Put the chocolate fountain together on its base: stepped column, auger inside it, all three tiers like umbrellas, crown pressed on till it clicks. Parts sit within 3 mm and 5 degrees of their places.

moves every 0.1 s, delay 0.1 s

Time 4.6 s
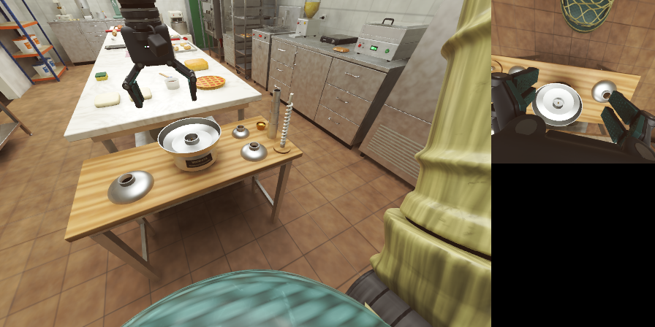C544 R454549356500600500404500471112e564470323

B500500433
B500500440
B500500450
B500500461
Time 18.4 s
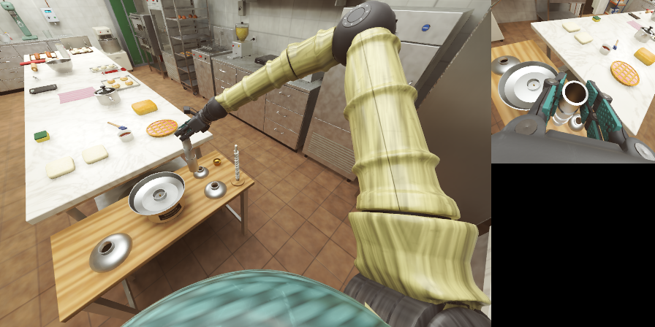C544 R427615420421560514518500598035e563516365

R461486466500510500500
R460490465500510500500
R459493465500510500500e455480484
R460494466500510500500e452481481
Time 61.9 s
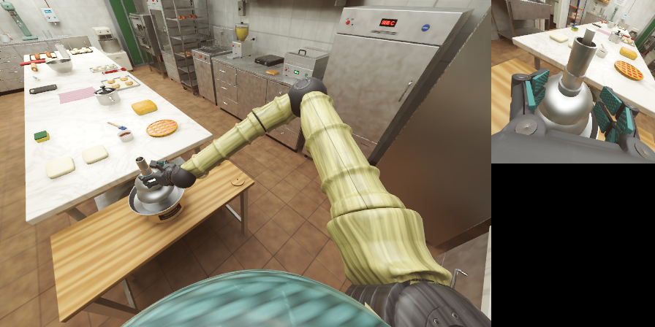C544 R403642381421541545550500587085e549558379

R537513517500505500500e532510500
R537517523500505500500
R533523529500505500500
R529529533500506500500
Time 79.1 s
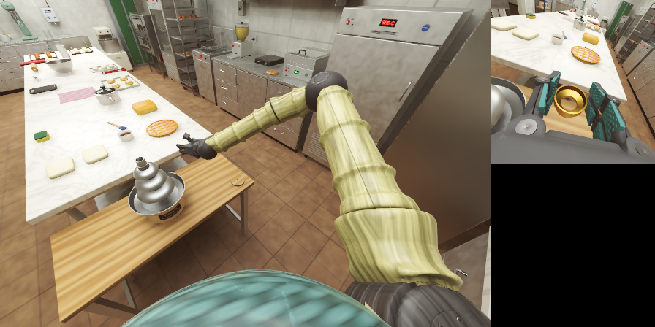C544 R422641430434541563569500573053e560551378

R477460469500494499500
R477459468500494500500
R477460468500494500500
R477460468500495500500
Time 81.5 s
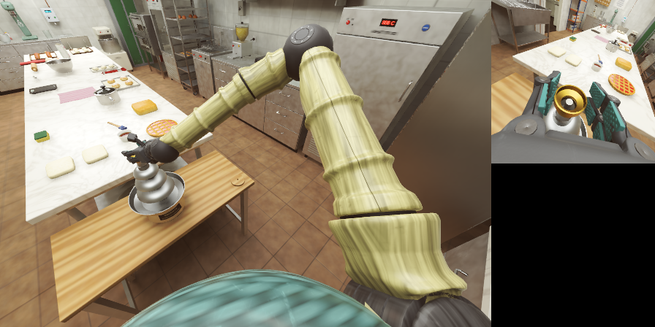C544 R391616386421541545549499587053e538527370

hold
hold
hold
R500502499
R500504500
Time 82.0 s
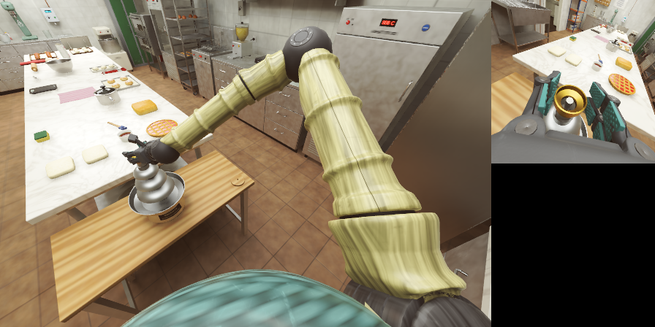C544 R391616386421541545549499587053e538528370

R500504500
R500504500
R500505499e497500500
R500506499
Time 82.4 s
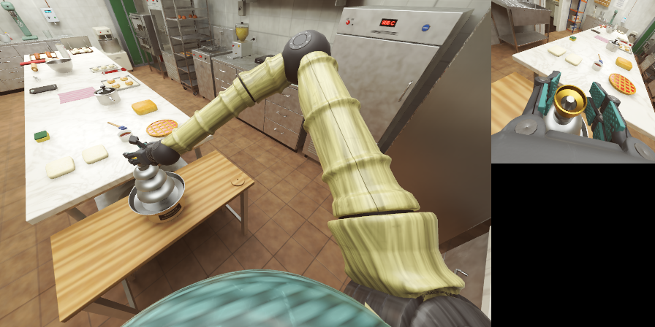C544 R391618386420540545549499587053e538530371

R500506500499500499500
hold
hold
R500503500
R500501500
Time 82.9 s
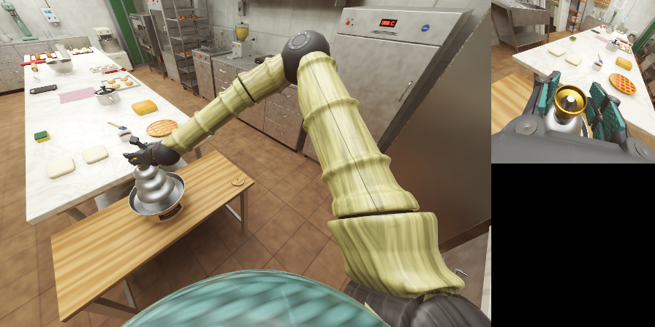C544 R391618386420540545549500587053e537530371

R500499500
R500497499
hold
hold
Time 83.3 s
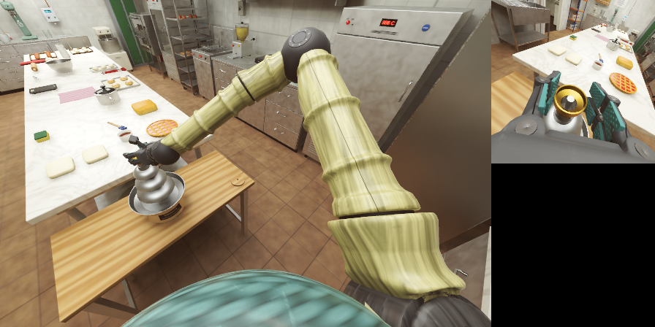C544 R391618386421542545549500587053e537529370

R500498500
R500499500500500500538
R501500499
R501500499
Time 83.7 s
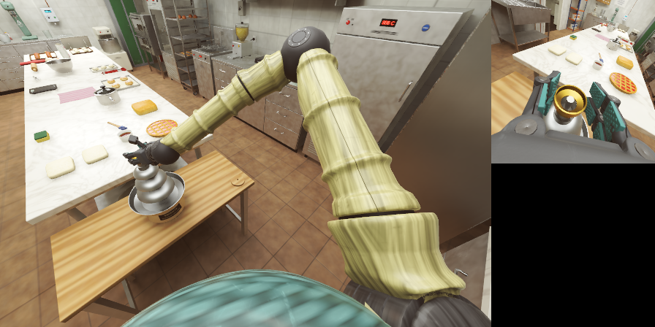C544 R391618386421542545549500587060e537528370

hold
hold
hold
R501500499
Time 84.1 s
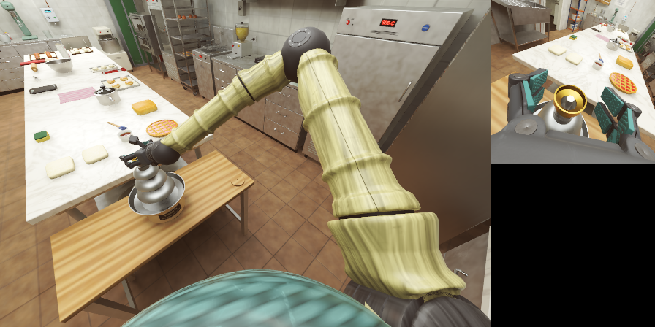C544 R391618386421542545549500587092e537529370

R508498495
R517497490
R526494485
R532492482
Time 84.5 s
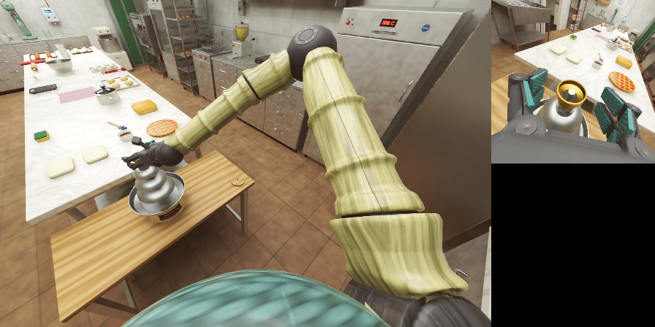C544 R396617383421542545549500587092e540528370

R536487480
R537483480e533482492
R533483482e530482491
R527485484500500500500e525485491
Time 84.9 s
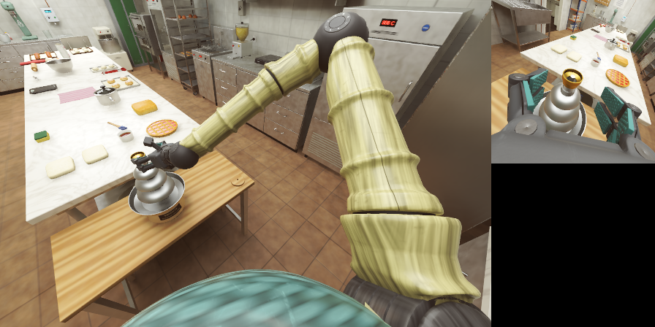C544 R412611375421541545549500587092e554522368

R519490489e518489493
R511493493
R505496497
R502499499
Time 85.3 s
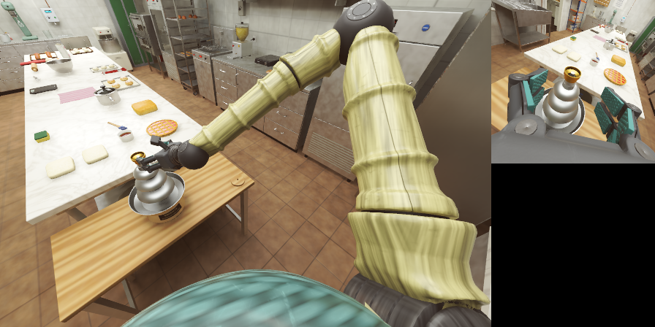C544 R419607370421541545549500587092e563517365

hold
R499500500
hold
hold
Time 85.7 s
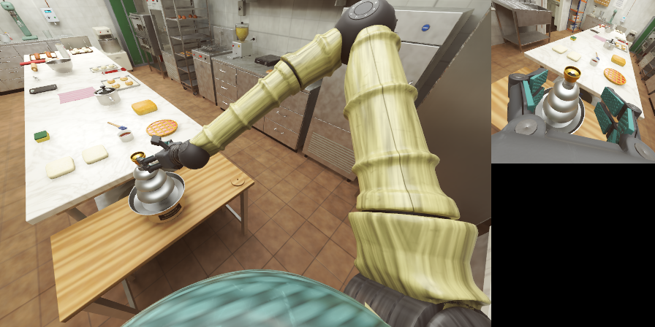C544 R419607370421541545549500587092e563517365

hold
hold
hold
hold
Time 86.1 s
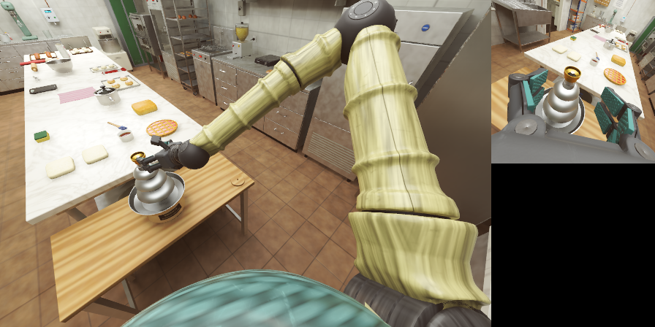C544 R419607370421541545549500587092e563517365

done
